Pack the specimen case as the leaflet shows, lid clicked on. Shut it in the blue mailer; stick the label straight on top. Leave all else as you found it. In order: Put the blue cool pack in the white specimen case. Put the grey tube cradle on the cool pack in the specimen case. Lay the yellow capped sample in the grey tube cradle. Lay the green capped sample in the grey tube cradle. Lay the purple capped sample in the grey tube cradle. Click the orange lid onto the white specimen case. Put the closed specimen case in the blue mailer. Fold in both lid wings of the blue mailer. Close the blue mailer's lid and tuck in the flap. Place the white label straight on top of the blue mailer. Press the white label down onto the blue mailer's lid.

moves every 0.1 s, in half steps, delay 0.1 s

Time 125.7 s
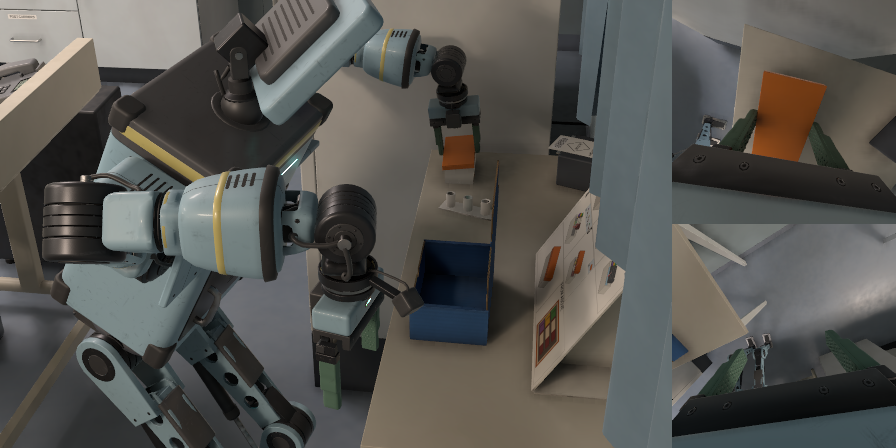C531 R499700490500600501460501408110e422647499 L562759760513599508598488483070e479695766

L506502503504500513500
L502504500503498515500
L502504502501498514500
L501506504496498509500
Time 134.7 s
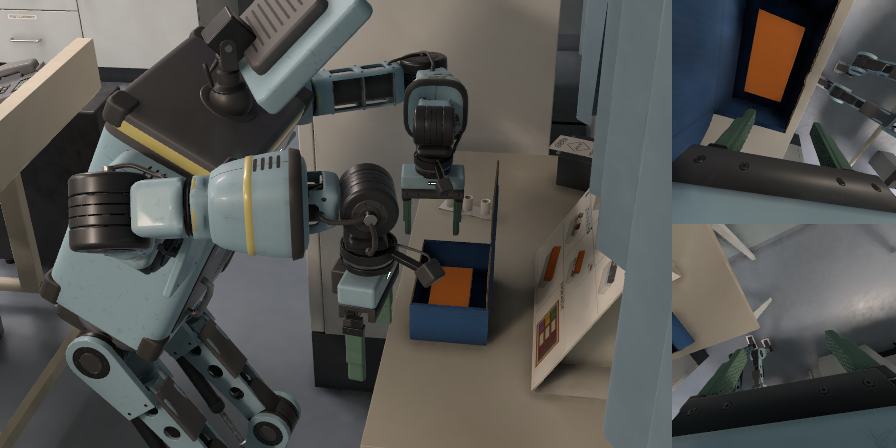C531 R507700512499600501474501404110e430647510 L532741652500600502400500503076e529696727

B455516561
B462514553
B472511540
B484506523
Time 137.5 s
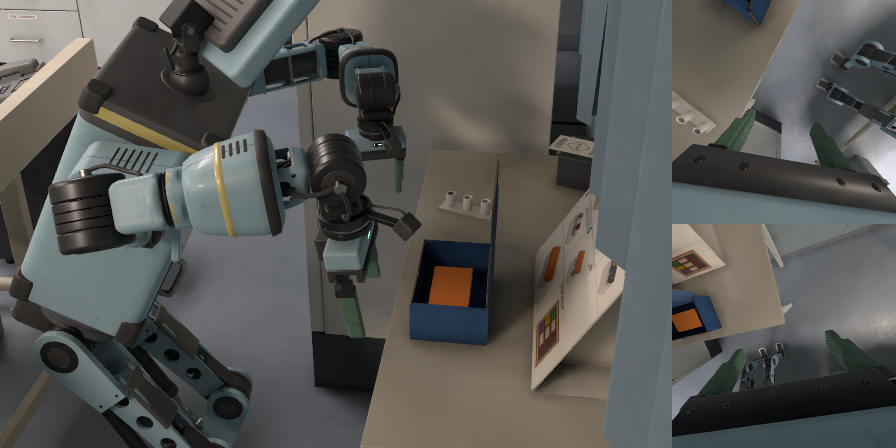C531 R503697522516598510479514403110e417655516 L512741682500600501401500486076e496696756

R481510469511506488500e461538479
R483516473513504489500e465542481
R489520478514502487500e469548481
R494522485514502487500e474552481
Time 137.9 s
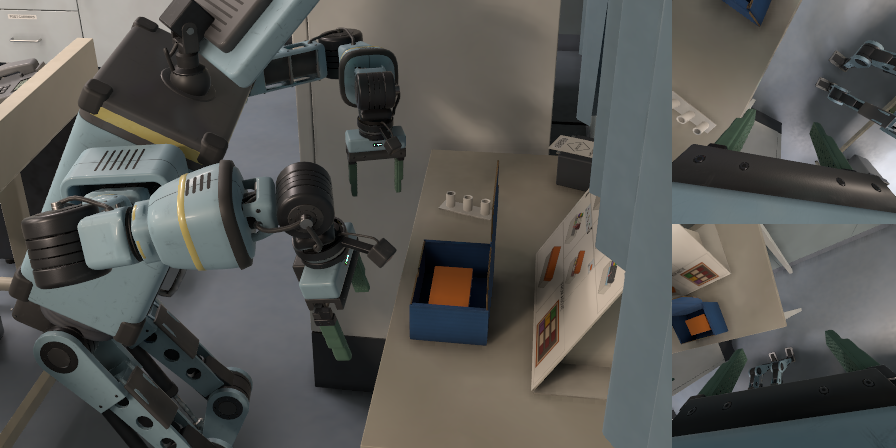C531 R499701516526594520478526406110e410665511 L512741682500600501401500486076e496696756

R498524492514500487500e478558481
R503526499517498486500e486558483
R511526508517494486500e494560485
R518524517515492485500e505560487
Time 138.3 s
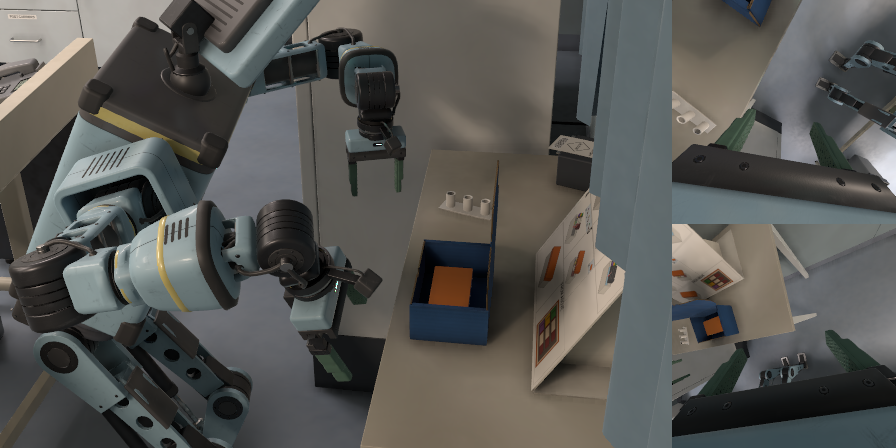C531 R500706516535588531483539409110e407678507 L512741682500600501401500486076e496696756

R527524526513490484500e513558489
R531520535513488484500e524558490
R535516544512486486500e529558493
R540510552512484486500e534554496
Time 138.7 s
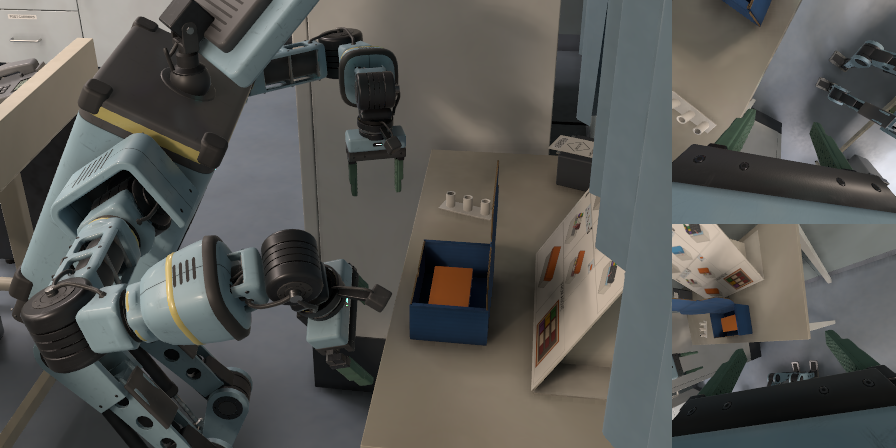C531 R507710524542580543496549413110e411691505 L512741682500600502401500486076e496696756

R543508555509482487500e542546498
R545506559507480488500e552536501
R545506563503478490500e554530505
R542506564500476491500e560526508
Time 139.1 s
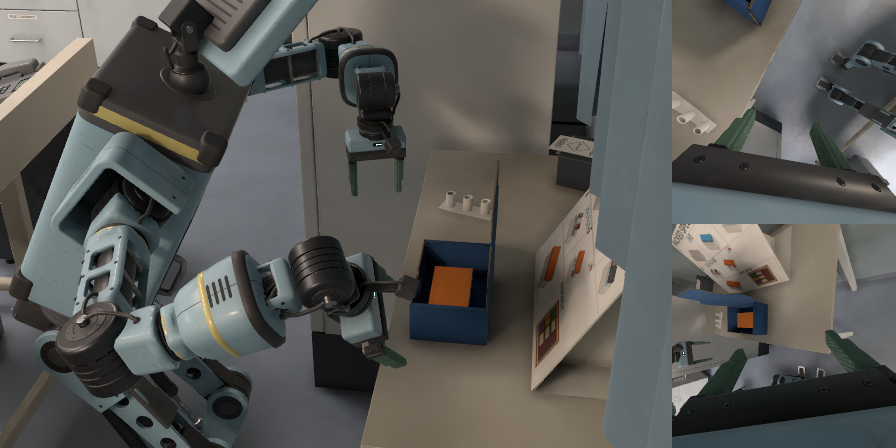C531 R516712537541574554514553416110e422700506 L512741682500600502401500486076e496696756

R540508561495474493500e562520511
R539514558491474495500e567510514
R537514557488472498500e568502517
R533514552484472500500e571494521
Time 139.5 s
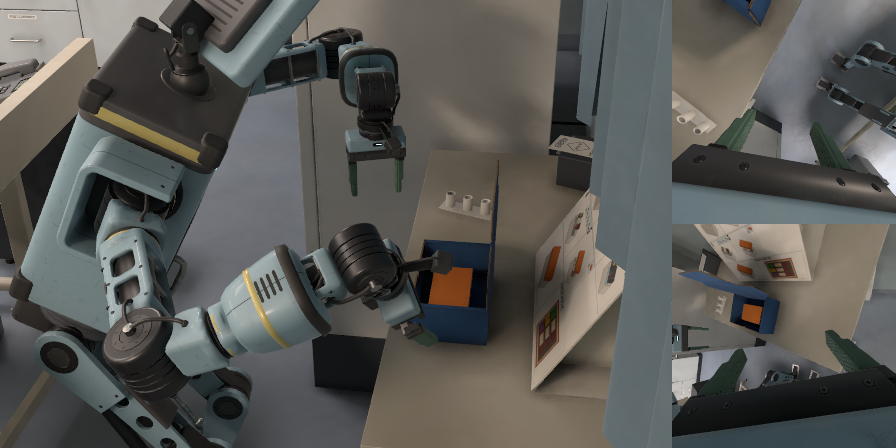C531 R525714550532576557533547418110e436702509 L512741682500600502401500486076e496696756

R531514547481472501500e567488523
R527512542478474502500e566482525
R525510539476474503500e561476526
R521506532476476503500e552476526
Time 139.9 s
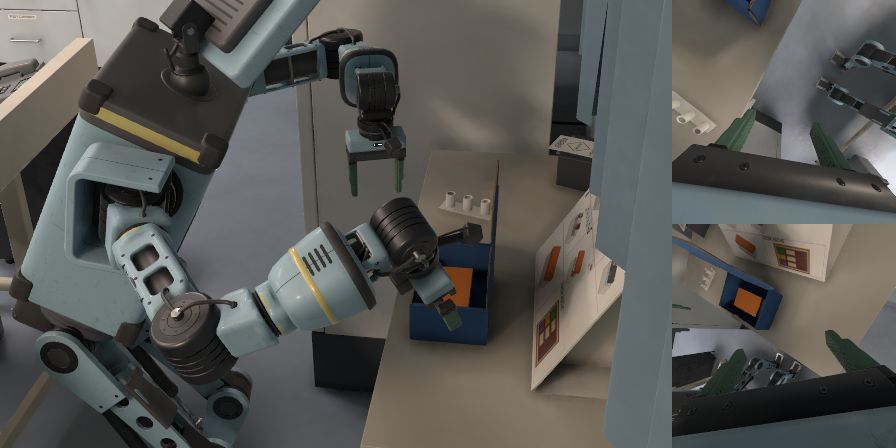C531 R531717559519585549549535420110e450699514 L512741682500600502401500486076e496696756

R520500527474478502500e549470527
R518500521474480502500e545468527
R515494518477480501500e538466526
R513492514478484502500e530468524
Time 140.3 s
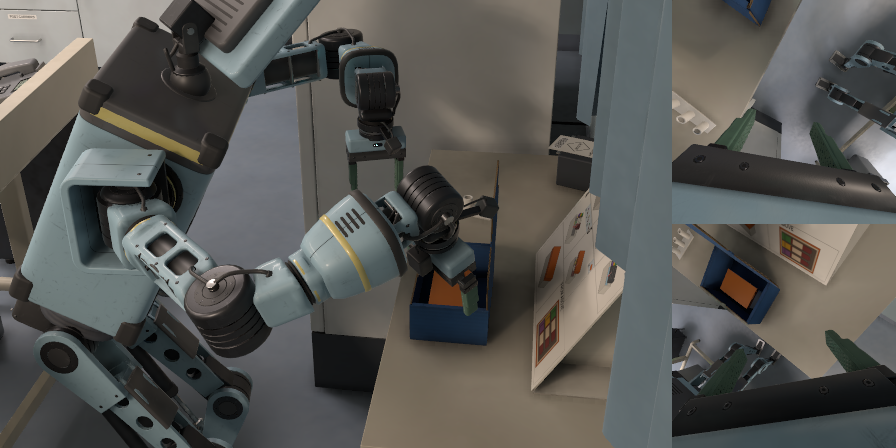C531 R535717564511593535562521424110e460692520 L512741682500600502401500486076e496696756

R512490511478486502500e526470523
R510490508479488500500e527472522
R508490507481490501500e520472518
R505492503486492501500e515478518
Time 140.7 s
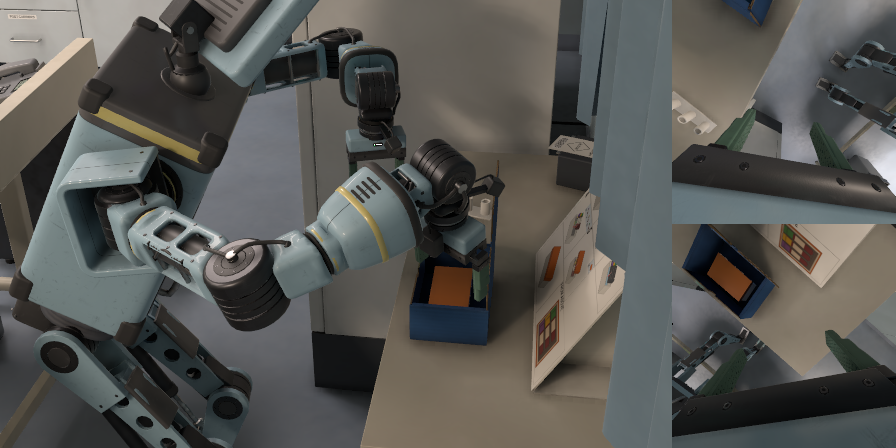C531 R537716566507598521569510428110e466686525 L512741683500600502401500486076e497697756

R507484504489494499500
R504498500490496501500
R502500501493496501500
R502496501
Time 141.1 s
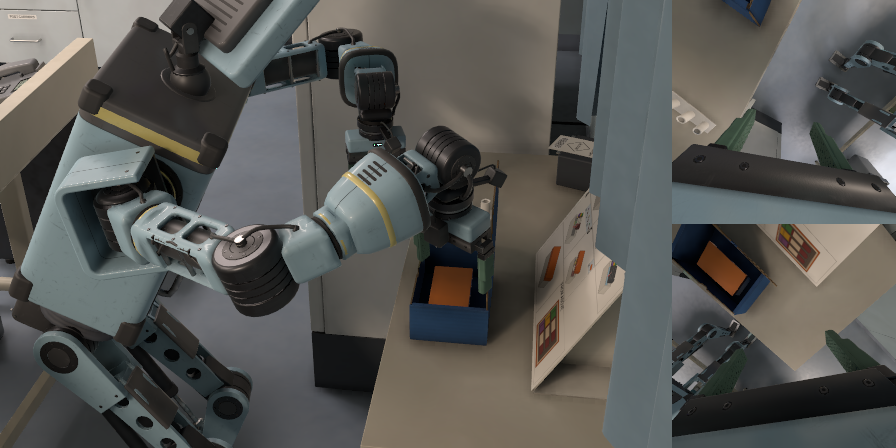C531 R538713567507599514572505430110e468683527 L512741682500600502401500486076e496696756

hold
hold
hold
R522506521503478499460 L529490493495502502460
R544514545505456496460 L561478485486506504460
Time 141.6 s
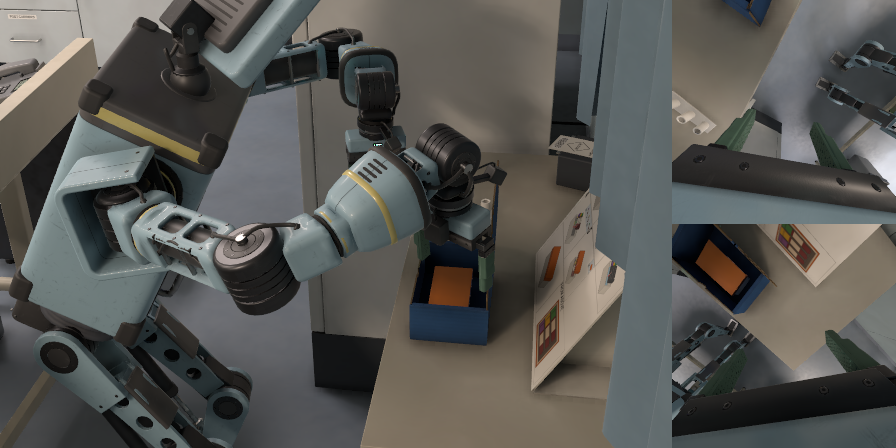C531 R539713567507599514573505432110e470683529 L513740682500600501401500486076e497696756

R563522564507440492460e553506557 L586472481481510506460
R570524568506432489460e557504567 L597468478477512505466
R555530558506444489460 L602466476473512503500
R534538542504464493461 L602468476472512505500
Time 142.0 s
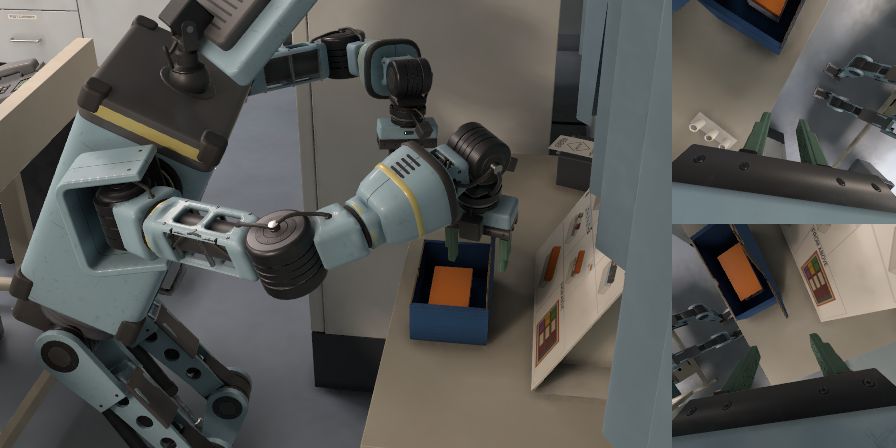C531 R552718581504598522596502471056e481685542 L532734678495599486400494494024e499696751

R518520521503484495500 L604462473470514502500
R506510506 L601464469467514498500e522492448
L598466467466516495500
L592466469468516492500
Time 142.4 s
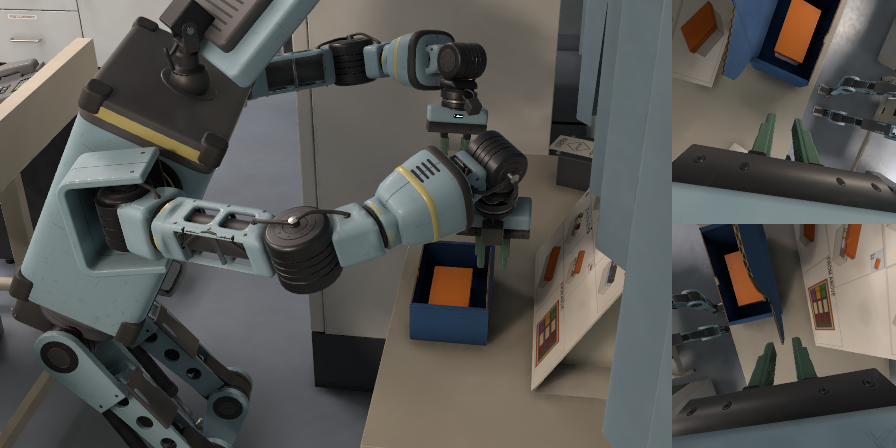C531 R555722585504597524598500482024e483687544 L554726672491593465400493506024e504695739

L576480466473514492500
L559496464479512493500
L535506474487506495500
L513504489495502497500
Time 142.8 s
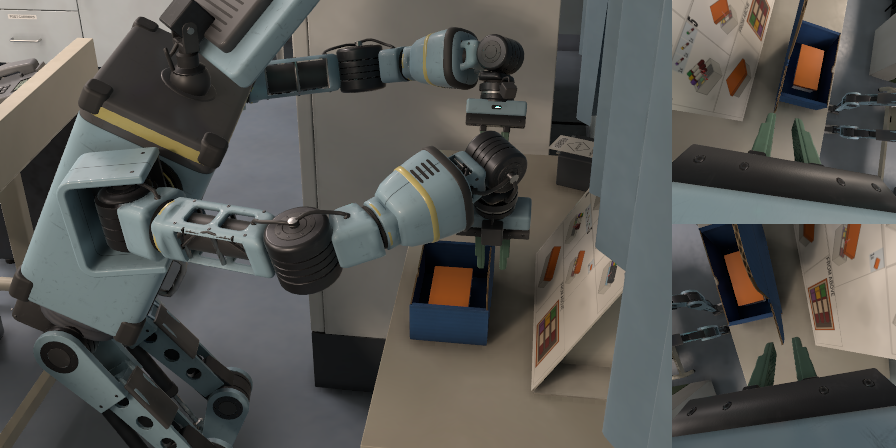C531 R555722584504597524598500482024e483687544 L569723665490585449402499517024e507694726

hold
hold
R497522510 L504520489
R494544519499498497500 L506538476499502497500
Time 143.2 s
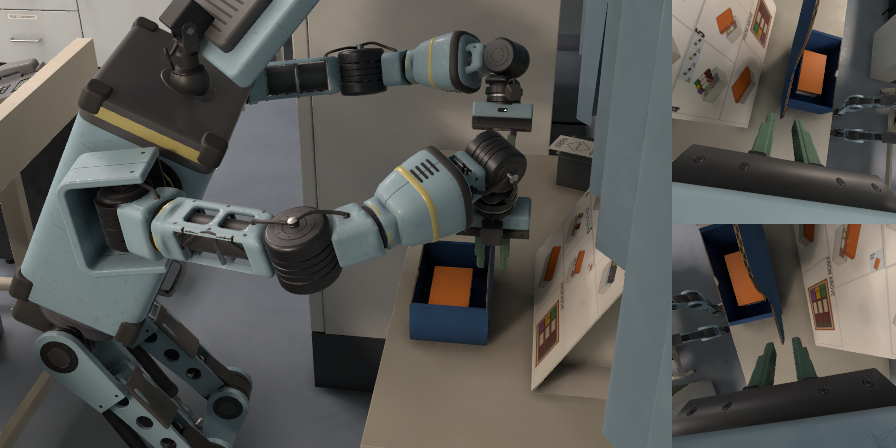C531 R555722585504597524598500482024e483687544 L570724665491585448402500518024e507695725

R497554519 L502546471
R499546513 L497540476
R500534509 L498528483
R500520504 L499518490
